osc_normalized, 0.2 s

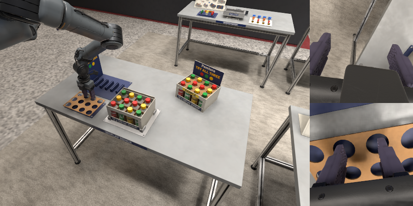R 291 -57 38, 0 0 -100, 9 -100 0, 50. L 576 393 284, 7 0 -100, 32 -95 2, 94. Base. Camera -284 -867 826, 63 36 -68, 50 -87 1

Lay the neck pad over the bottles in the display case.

[0.000, 0.007, -0.019, 0.000, 0.000, 0.000, -0.06, 0.000, 0.000, 0.000, 0.000, 0.000, 0.000, -1.00, 0.000, 0.000, 0.000]
